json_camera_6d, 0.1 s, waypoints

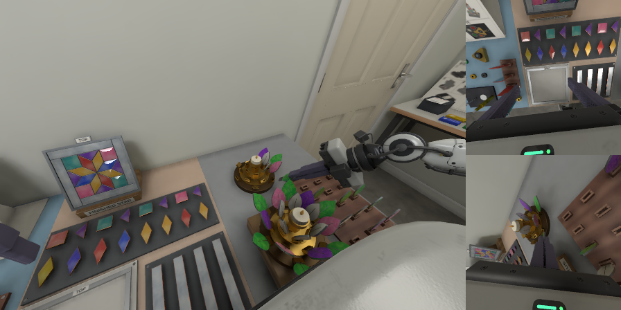R 203 69 516, -60 33 73, 63 75 18, 2. L -366 164 205, 0 75 66, 90 -29 34, 128. Base. Camera 478, 0 -75 -66
{"right": {"position": [0.203, 0.069, 0.516], "rotation": [0.490, -0.572, 0.658, 0.633, 0.753, 0.182], "gripper": 0.002}, "left": {"position": [-0.366, 0.164, 0.205], "rotation": [-0.446, -0.589, 0.674, 0.895, -0.293, 0.335], "gripper": 0.128}, "base": [0.000, 0.000, 0.000]}

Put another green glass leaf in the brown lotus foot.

{"right": {"position": [0.196, 0.070, 0.521], "rotation": [0.531, -0.555, 0.641, 0.606, 0.777, 0.171], "gripper": 0.000}, "left": {"position": [-0.366, 0.165, 0.206], "rotation": [-0.446, -0.589, 0.674, 0.895, -0.294, 0.336], "gripper": 0.128}, "base": [0.000, 0.000, -0.001]}
